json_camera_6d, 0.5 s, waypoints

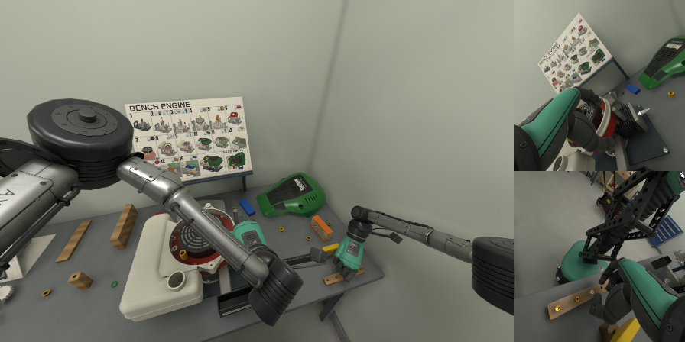R 324 365 622, 0 81 59, -54 49 -68, 9, tips 18 29 107, 18 64 108, 6 43 74, -10 41 66, -22 39 59. L -22 195 459, -16 57 80, 32 80 -51, 69, tips 15 -5 124, 24 -89 126, 6 -89 125, -10 -40 66, -21 -39 60. Base. Head 0 35. Camera 703, 0 -81 -59
{"right": {"position": [0.324, 0.365, 0.622], "rotation": [0.841, 0.317, -0.438, -0.541, 0.495, -0.680], "gripper": 0.009, "thumb": [0.018, 0.029, 0.107], "index": [0.018, 0.064, 0.108], "middle": [0.006, 0.043, 0.074], "ring": [-0.010, 0.041, 0.066], "little": [-0.022, 0.039, 0.059]}, "left": {"position": [-0.022, 0.195, 0.459], "rotation": [0.935, -0.175, 0.308, 0.318, 0.800, -0.509], "gripper": 0.069, "thumb": [0.015, -0.005, 0.124], "index": [0.024, -0.089, 0.126], "middle": [0.006, -0.089, 0.125], "ring": [-0.010, -0.040, 0.066], "little": [-0.021, -0.039, 0.060]}, "base": [0.000, 0.000, 0.000], "head": [0.001, 0.619]}

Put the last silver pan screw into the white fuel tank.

{"right": {"position": [0.324, 0.392, 0.643], "rotation": [0.842, 0.318, -0.437, -0.540, 0.497, -0.679], "gripper": 0.010, "thumb": [0.017, 0.029, 0.107], "index": [0.018, 0.064, 0.108], "middle": [0.006, 0.043, 0.074], "ring": [-0.010, 0.041, 0.066], "little": [-0.021, 0.039, 0.059]}, "left": {"position": [-0.023, 0.195, 0.459], "rotation": [0.935, -0.175, 0.308, 0.318, 0.800, -0.509], "gripper": 0.069, "thumb": [0.015, -0.004, 0.124], "index": [0.024, -0.088, 0.126], "middle": [0.006, -0.089, 0.125], "ring": [-0.010, -0.040, 0.066], "little": [-0.021, -0.039, 0.060]}, "base": [0.000, 0.000, 0.000], "head": [0.002, 0.619]}
